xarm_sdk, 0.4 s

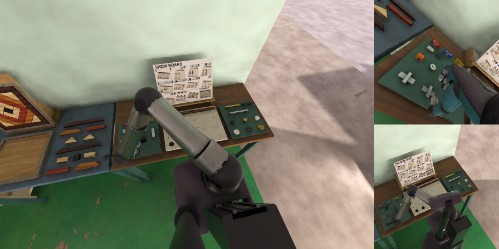R 355 431 920, 0 0 -100, 100 1 0, 29, tips 16 16 107, 16 77 107, 6 43 75, -10 40 66, -21 39 59. Base. Head -12 60. Camera 7 143 1752, 49 -10 -87, -20 -98 0
arm.set_servo_cartesian([355.1, 430.9, 919.9, -179.9, 0.0, 90.4])
arm.set_gripper_position(255)
arm.move_thumb(15.7, 16.4, 106.8)
arm.move_index(16.2, 77.1, 107.2)
arm.move_middle(6.0, 43.2, 74.6)
arm.move_ring(-9.8, 40.3, 65.6)
arm.move_little(-20.7, 39.3, 59.5)
base.move(0.0, 0.0, 0.0)
head.move(-11.5, 60.1)

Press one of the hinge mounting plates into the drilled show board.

arm.set_servo_cartesian([354.8, 430.5, 897.1, -180.3, 0.1, 90.4])
arm.set_gripper_position(251)
arm.move_thumb(15.7, 16.4, 106.7)
arm.move_index(15.5, 77.4, 107.5)
arm.move_middle(6.0, 43.2, 74.5)
arm.move_ring(-10.0, 39.7, 65.7)
arm.move_little(-20.4, 39.3, 59.7)
base.move(0.0, 0.1, 0.0)
